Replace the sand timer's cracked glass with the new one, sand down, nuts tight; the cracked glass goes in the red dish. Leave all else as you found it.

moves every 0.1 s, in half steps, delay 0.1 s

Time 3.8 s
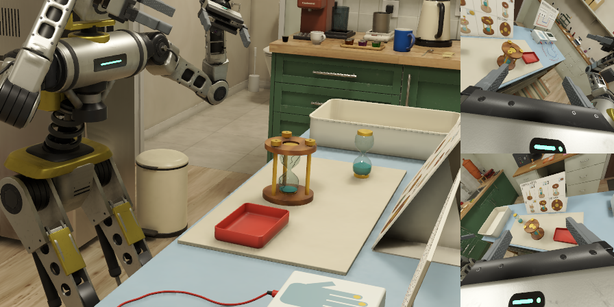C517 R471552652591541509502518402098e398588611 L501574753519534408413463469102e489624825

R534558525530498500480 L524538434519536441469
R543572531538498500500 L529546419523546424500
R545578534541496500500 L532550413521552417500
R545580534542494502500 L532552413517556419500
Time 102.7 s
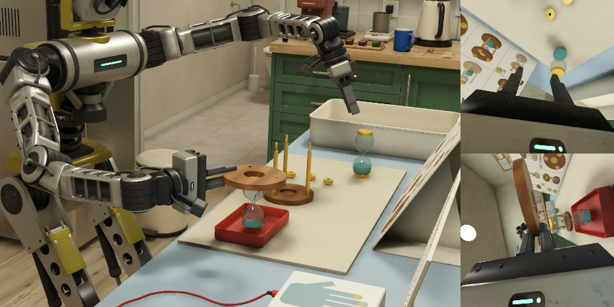C517 R505620610579500562500600500012e409626625 L583614721540590484507514599056e518570787

L549522564522534491500
L526532536512518495500
L508528512506508497500
hold
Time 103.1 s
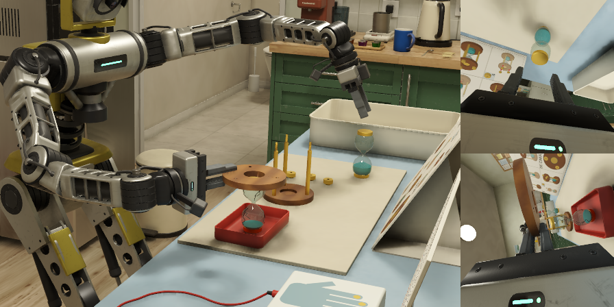C517 R505620610579500562500600500012e409626625 L591619732542590487528501596056e518573791

L500502500
hold
hold
hold
L500516500
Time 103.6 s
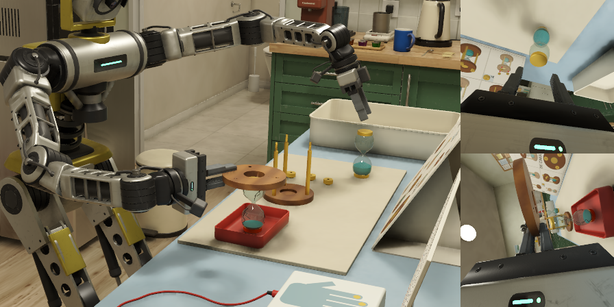C517 R505620610579500562500600500012e409626625 L592620733542590487529500596056e518574791

L501532499500500500491
L501540499
L499538499
L499532501
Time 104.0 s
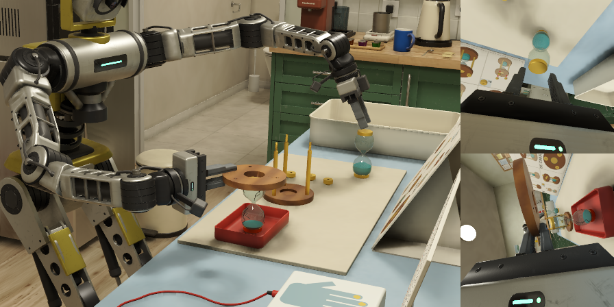C517 R505620610579500562500600500012e409626625 L592627732542590488529500596047e519576791

L500524500
L500514500
hold
hold
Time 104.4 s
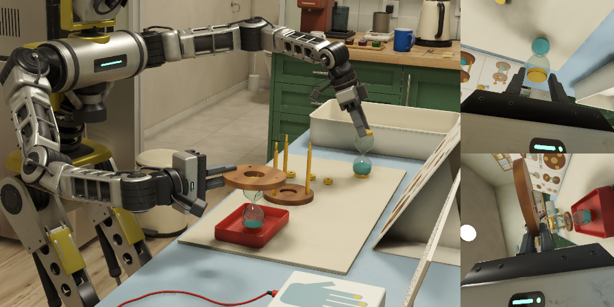C517 R505620610579500562500600500012e409626625 L592631732542590487529500596047e519578791

L500498500500500500489
hold
hold
hold
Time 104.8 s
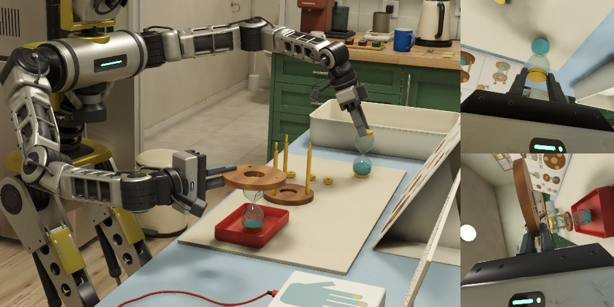C517 R505620610579500562500600500012e409626625 L592631732542590487529500596039e519578792

hold
L500500500500500500496
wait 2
L500476500
L497452497
L488426490500502500500
L477416481500506500500
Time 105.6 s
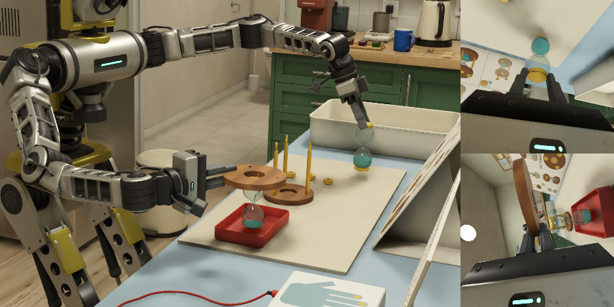C517 R505620610579500562500600500012e409626625 L591624732542590487529500596039e519576791

L460420466500510500500
L445432453500512500500e493464493
L438440445500514500500e493464490
L436444445501516501500
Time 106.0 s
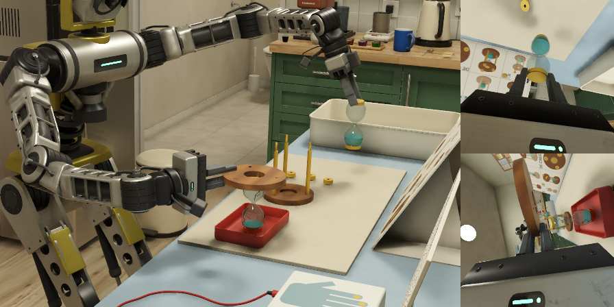C517 R505620610579500562500600500012e409626625 L581608724541590484536500593039e517569791

L434444444500516503500
L433448442499514501500
L430454439500516500500
L429462441500516500500
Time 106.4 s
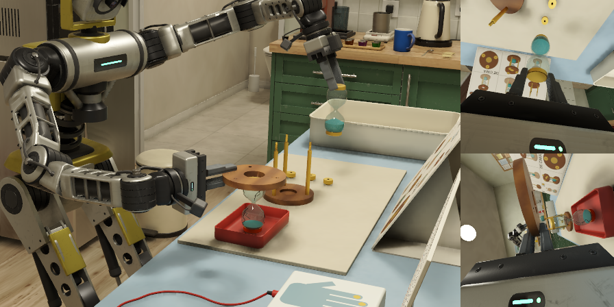C517 R505620610579500562500600500012e409626625 L567596711538590480547500588039e516563787

L425474436500516500500
L423486435500516500500
L426496435499516499500e494482467
L431500441499514499500e494484467
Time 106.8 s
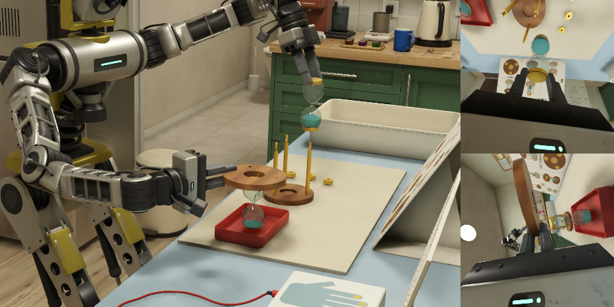C517 R505620610579500562500600500012e409626625 L550591697536590475557500582039e515558780

L445502455500510500500e495490474
L464502470499506501500
L484500485499504501500
hold
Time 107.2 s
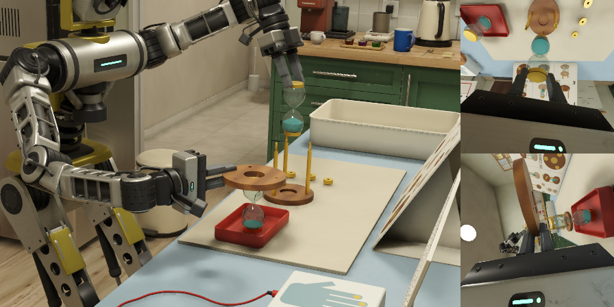C517 R505620610579500562500600500012e409626625 L540592689534590473563500578039e514556775

L500500500
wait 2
L500520500
L500544500
L501568501
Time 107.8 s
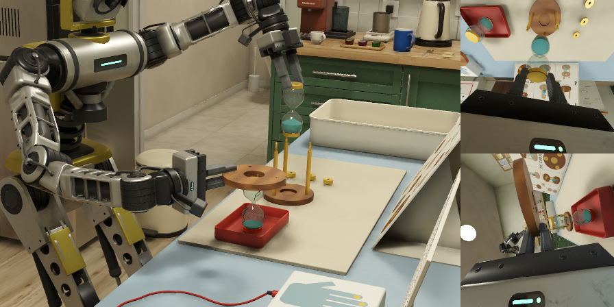C517 R505620610579500562500600500012e409626625 L539593688534590472563500577039e514557774

L500582503
L499590501
L500590500
L500576500e508526500
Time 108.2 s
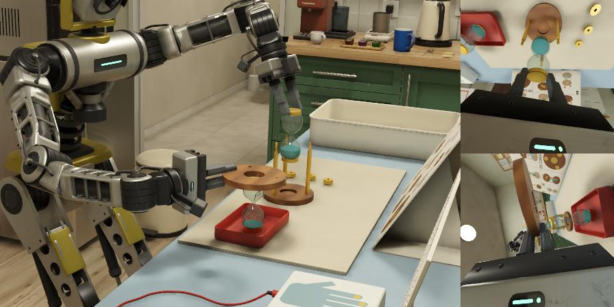C517 R505620610579500562500600500012e409626625 L540610688534590472563500577039e517564776

L499558501e504516499
L499542501
L500532500
L501516501
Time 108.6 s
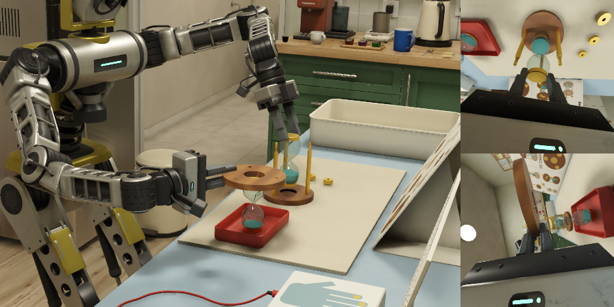C517 R505620610579500562500600500012e409626625 L540624688534590472563500577039e518568776

hold
hold
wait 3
L500500500
L500504500
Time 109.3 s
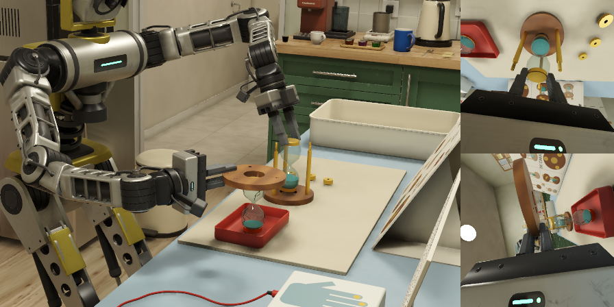C517 R505620610579500562500600500012e409626625 L540626689534590472563500577039e519569776

L499508501
L499510501
L500510500
L500510500
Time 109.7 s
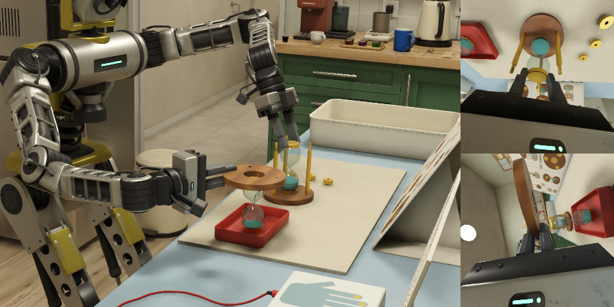C517 R505620610579500562500600500012e409626625 L540628689534590472563500577039e519570776

L500508500
hold
hold
R505492520 L500502500500500500510
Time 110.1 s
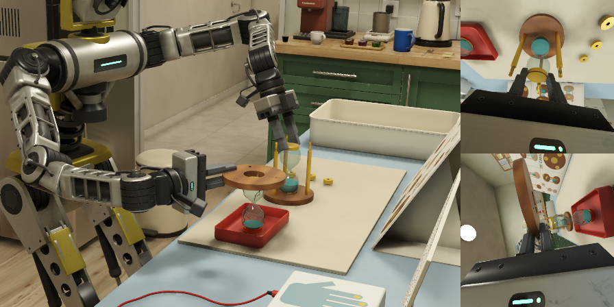C517 R505620610579500562500600500012e409626625 L540629689534590472563500577039e519571776

R508482544 L500498500500500500507
R510472570 L500478500
R512468587e482532519 L501456501500494503500
R515470595e488532522 L504446510494466517500
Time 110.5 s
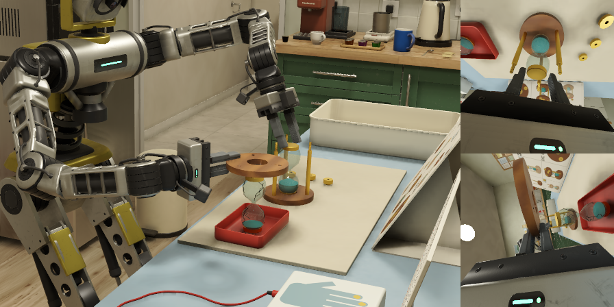C517 R507615621579500562500600500012e406630626 L540626689534590472563500578046e519570776

R516474597 L509448524490434531494
R516480600 L522466545489416538500
R515486601 L532490563492408538500
R517494601 L538502574496404537500
